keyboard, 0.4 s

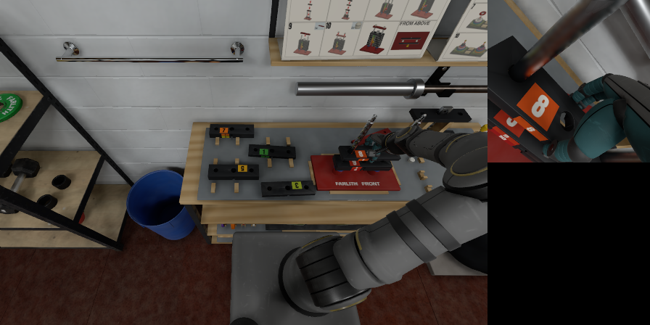R 443 635 446, 8 100 -5, 7 4 100, 45, tips 12 10 104, 18 64 105, 3 72 106. Base. Head 0 57. Camera 787, 0 84 54, 100 0 0

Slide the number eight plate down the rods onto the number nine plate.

> d1 f23 x15
